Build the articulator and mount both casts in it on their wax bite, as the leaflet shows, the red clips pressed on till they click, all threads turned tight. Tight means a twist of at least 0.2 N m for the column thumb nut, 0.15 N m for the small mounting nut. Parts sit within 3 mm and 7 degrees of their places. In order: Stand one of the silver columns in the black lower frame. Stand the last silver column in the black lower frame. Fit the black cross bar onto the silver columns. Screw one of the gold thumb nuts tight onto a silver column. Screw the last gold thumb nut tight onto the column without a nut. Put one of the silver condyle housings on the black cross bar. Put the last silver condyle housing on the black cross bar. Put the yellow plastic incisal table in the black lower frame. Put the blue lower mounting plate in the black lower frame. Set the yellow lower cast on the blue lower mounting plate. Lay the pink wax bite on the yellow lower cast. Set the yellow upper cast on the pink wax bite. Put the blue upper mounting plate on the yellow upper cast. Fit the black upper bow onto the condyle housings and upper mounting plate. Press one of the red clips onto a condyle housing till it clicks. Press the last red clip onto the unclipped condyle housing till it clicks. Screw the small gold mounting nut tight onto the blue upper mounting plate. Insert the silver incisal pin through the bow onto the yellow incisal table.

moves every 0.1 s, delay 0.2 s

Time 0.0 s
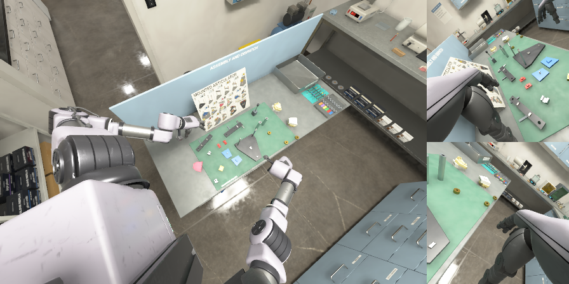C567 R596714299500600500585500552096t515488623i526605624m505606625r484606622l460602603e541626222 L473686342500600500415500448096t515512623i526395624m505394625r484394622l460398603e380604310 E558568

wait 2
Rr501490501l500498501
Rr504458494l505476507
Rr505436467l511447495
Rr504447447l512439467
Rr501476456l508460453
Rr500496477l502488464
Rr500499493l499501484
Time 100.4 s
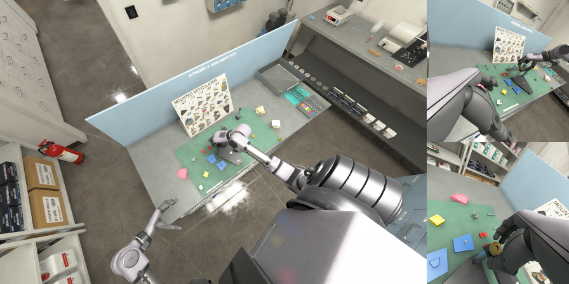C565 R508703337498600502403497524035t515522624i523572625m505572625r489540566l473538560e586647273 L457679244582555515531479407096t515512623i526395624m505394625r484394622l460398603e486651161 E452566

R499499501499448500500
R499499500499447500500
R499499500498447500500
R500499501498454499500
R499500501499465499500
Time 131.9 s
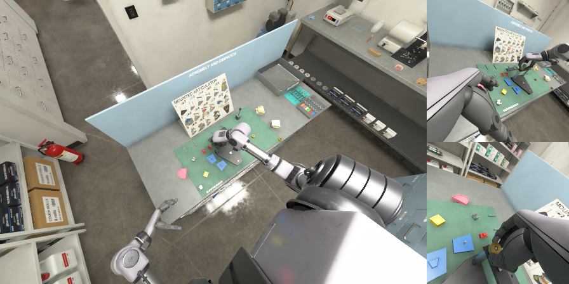C565 R507703338497600500405497530019t515529624i522563625m505562625r488542556l472540551e586646275 L457679244582555515531479407096t515512623i526395624m505394625r484394622l460398603e486651161 E452566

R498500499501552499500
R498500500501546499500
R499501500501535499500
R500501500501521499500
R499501500501510499500
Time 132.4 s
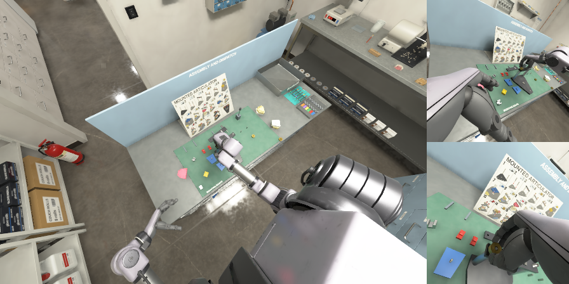C565 R507703338498600503461497592019t514529624i522563625m505562625r488543556l472540551e570652252 L457679244582555515531479407096t515512623i526395624m505394625r484394622l460398603e486651161 E452566

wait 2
Rt502513497i500494499m500494498
R500501500t501504499i500498499m500498499
Rt500499500i500501500m500501500
hold
Ri500501500m500501500
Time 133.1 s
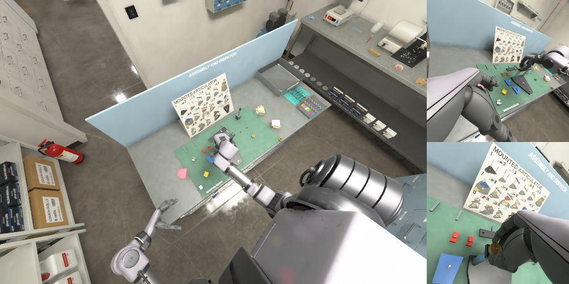C565 R507704338499600504474496596020t515528624i522563625m505562625r488543556l472540551e564652249 L457679244582555515531479407096t515512623i526395624m505394625r484394622l460398603e486651161 E452566

Rt500499500i500501500m500501500
Rt500497500i500503500m500503500
Rt500493500i501507500m500509500r500499503l500499502
Rr500498506l501498505
Rt500497500m500505500r500497507l501497506
Rr500499506l500498505
Rr500500504l500500504
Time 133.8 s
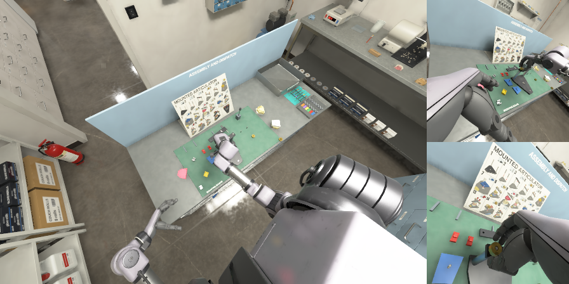C565 R507704338499600504474496596034t514521624i523570625m505571626r488541559l473539553e564652249 L457679244582555515531479407096t515512623i526395624m505394625r484394622l460398603e486651161 E452566

Rr500500503
hold
R500500500500498500500l500500501
R500500500500491500500
R500500500500481500500
